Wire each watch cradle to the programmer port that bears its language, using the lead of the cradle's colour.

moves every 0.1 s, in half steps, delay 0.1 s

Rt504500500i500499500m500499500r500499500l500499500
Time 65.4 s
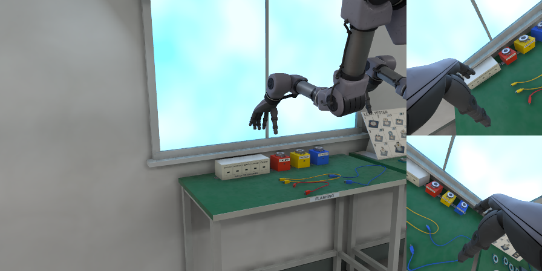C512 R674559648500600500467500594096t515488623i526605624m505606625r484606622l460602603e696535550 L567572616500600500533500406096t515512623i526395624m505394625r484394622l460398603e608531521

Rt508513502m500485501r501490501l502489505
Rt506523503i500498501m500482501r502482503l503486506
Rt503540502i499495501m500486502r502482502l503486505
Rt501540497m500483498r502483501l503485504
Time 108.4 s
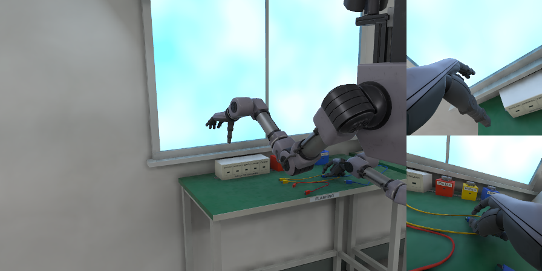C512 R639636641456584533504465594000t524557617i524588626m505536572r489533567l474532563e683618525 L520578637481591536542540419096t515512623i526395624m505394625r484394622l460398603e578584542

R500504504
hold
hold
hold
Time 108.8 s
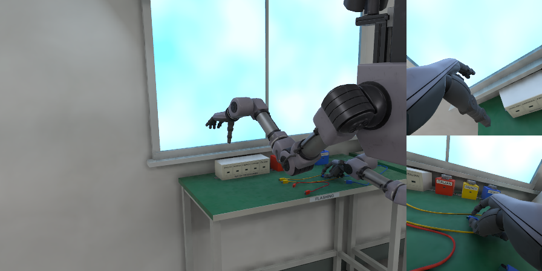C512 R639637641456584533505465594000t524557617i524588626m505536572r489533567l474532563e683618526 L520578637481591536542540419096t515512623i526395624m505394625r484394622l460398603e578584542

Ri499486500
Ri499490502
Ri498483499
Ri498483497
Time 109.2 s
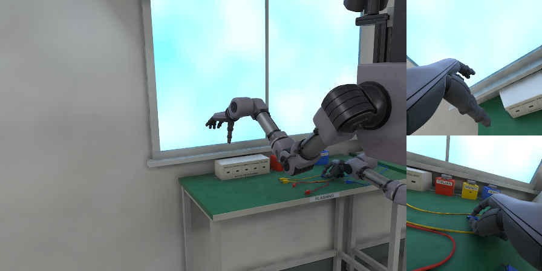C512 R639637641456584533505465594000t524557617i523579626m505536572r489533567l474532563e683618526 L520578637481591536542540419096t515512623i526395624m505394625r484394622l460398603e578584542

Ri498483497
Rt501502499i499483496
Rt501504498i499483496
R500504498500500500500t501506496
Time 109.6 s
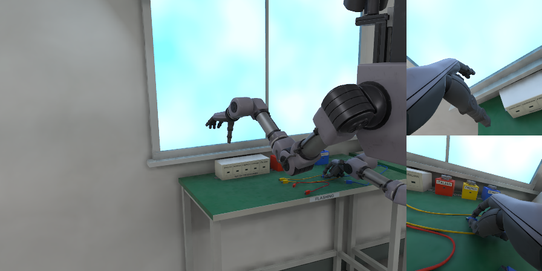C512 R639637642456583533505465594000t524555618i523571626m505536572r489533567l474532563e683618526 L520578637481591536542540419096t515512623i526395624m505394625r484394622l460398603e578584542

Rt500508495
Rt500510494
Rt500510494
hold
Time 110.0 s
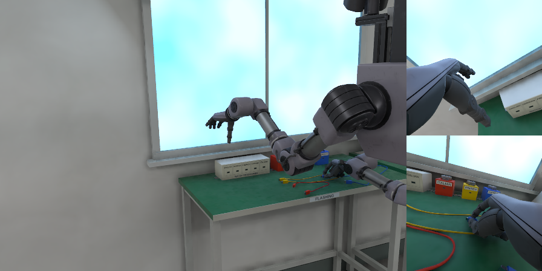C512 R639637642456583534505464593000t525555617i523571626m505536572r489533567l474532563e683618526 L520578637481591536542540419096t515512623i526395624m505394625r484394622l460398603e578584542

R500502500
R500496500
R500488498
R498474500
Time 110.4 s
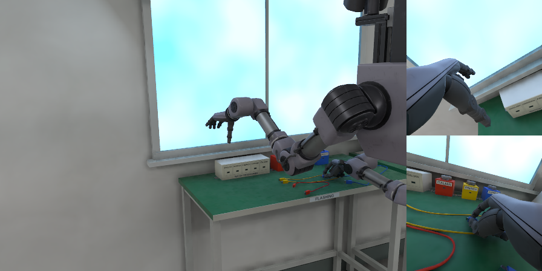C512 R639637642456583534505465593000t524556617i523571626m505536572r489533567l474532563e683618526 L520578637481591536542540419096t515512623i526395624m505394625r484394622l460398603e578584542

R498468500
R500470502
R500478500
hold
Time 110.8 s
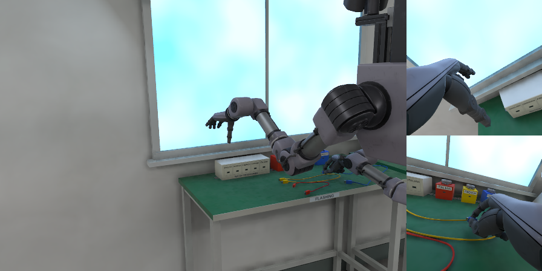C512 R639631641456583534505465594000t524556617i523571626m505536572r489533567l474532563e682618527 L520578637481591536542540419096t515512623i526395624m505394625r484394622l460398603e578584542

R500496500
hold
hold
R512502503502500496500
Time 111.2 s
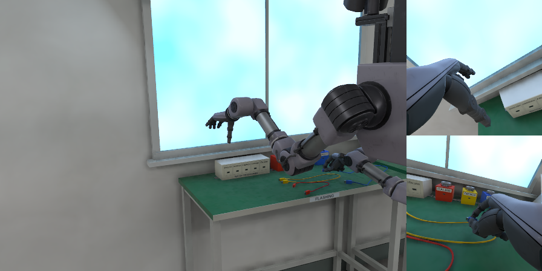C512 R639630641456583533505465594000t524556617i523571626m505536572r489533567l474532563e682618527 L520578637481591536542540419096t515512623i526395624m505394625r484394622l460398603e578584542

R522504507502500492500
R536508508501500488500
R543510512501500484500
R547510512501500484500
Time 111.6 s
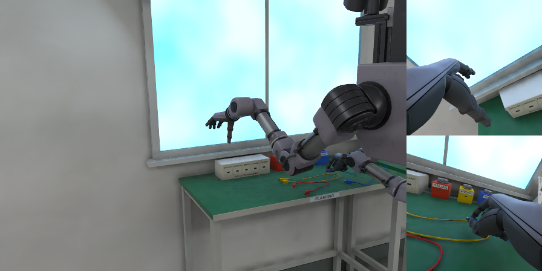C512 R645631643462586534502464593000t524556617i523571626m505536572r489533567l474532563e686618528 L520578637481591536542540419096t515512623i526395624m505394625r484394622l460398603e578584542

R545508512499500484500
R536510508499500488500
R524512507502500492500
R514514503
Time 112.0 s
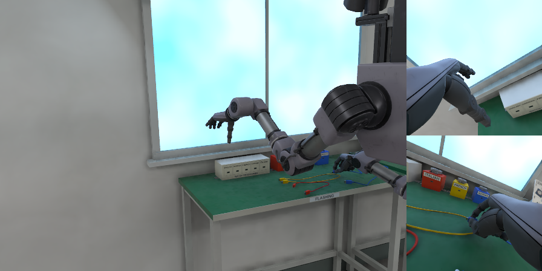C512 R653633645470589534499464593000t524556617i523571626m505536572r489533567l474532563e694618531 L520578637481591536542540419096t515512623i526395624m505394625r484394622l460398603e578584542

R510512499
R506510500
R504508500
R502504502
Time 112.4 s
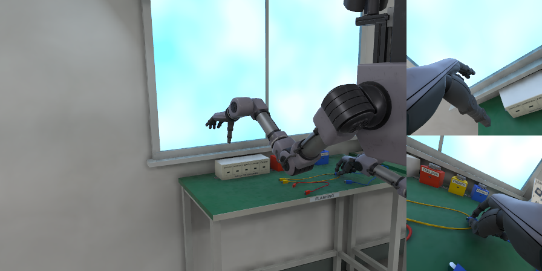C512 R655635645471589535498463593000t524556617i523571626m505536572r489533567l474532563e696618531 L520579637481591536542540419096t515512623i526395624m505394625r484394622l460398603e578584542

hold
R500500500
hold
Rt500500501i500505500
Rt500499502i502516501
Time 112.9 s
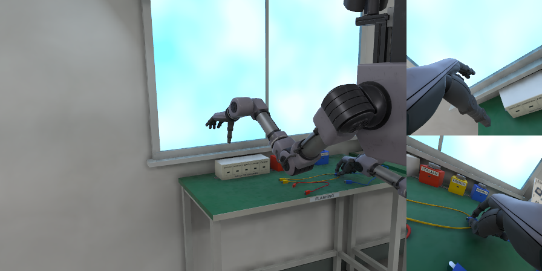C512 R655636645471589535498463593000t524556617i523571626m505536572r489533567l474532563e697618531 L520578637481591536542540419096t515512623i526395624m505394625r484394622l460398603e578584542

Rt499499502i502517501
Rt499498501i502517499
Rt500500499i501507499
Ri500500499
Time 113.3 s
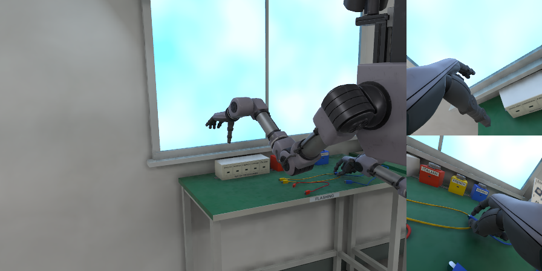C512 R655636645471589535498463593000t524554619i524589627m505536572r489533567l474532563e697618531 L520578637481591536542540419096t515512623i526395624m505394625r484394622l460398603e578584542

Ri500496499
Rt500501500
hold
hold
hold
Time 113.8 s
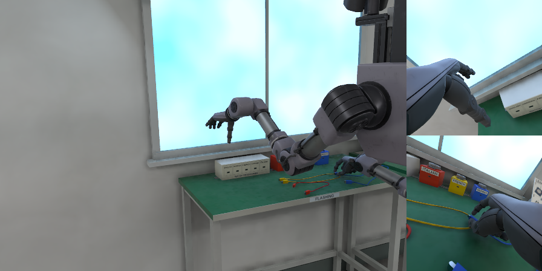C512 R655636645471589535498463593000t524555618i524588625m505536572r489533567l474532563e697618531 L520578637481591536542540419096t515512623i526395624m505394625r484394622l460398603e578584542

R500500496502510500500
R502500492506520498500
R501500490508528498500
R501502490510532497500
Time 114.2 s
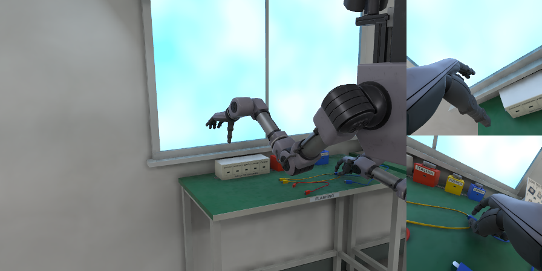C512 R656636645475588539506461592000t524556618i524588625m505536572r489533567l474532563e694618528 L520578637481591536542540419096t515512623i526395624m505394625r484394622l460398603e578584542

R504502494510534497500
R504504496510532497500
R504502498510530497500
R502502498508524498500
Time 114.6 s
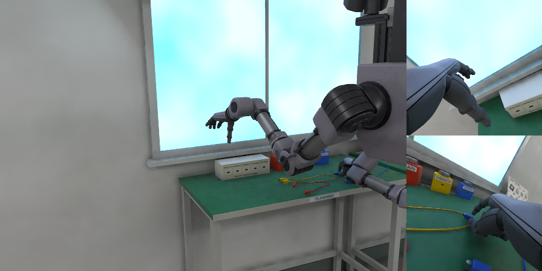C512 R657636644487586550526455585000t524556618i524588625m505536572r489533567l474532563e685618524 L520578637481591536542540419096t515512623i526395624m505394625r484394622l460398603e578584542

R500500500506516500500
hold
hold
R502500500
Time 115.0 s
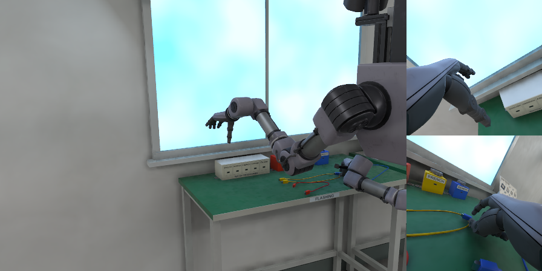C512 R657636644492584554534452581000t524556618i524588625m505536572r489533567l474532563e682618523 L520578637481591536542540419096t515512623i526395624m505394625r484394622l460398603e578584542

hold
hold
R500502502500494508500
R502506506503488514500
R506508508505486518500
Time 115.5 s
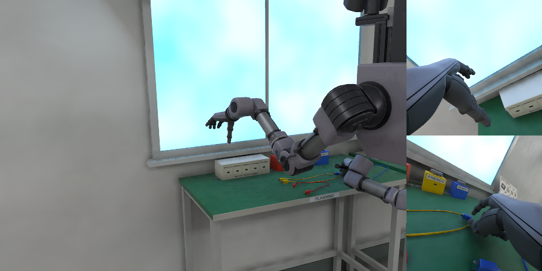C512 R657636644490584554534452581000t524556618i524588625m505536572r489533567l474532563e683618523 L520578637481591536542540419096t515512623i526395624m505394625r484394622l460398603e578584542

R506508506503486518500
R502504504503492512500
R500502502
hold
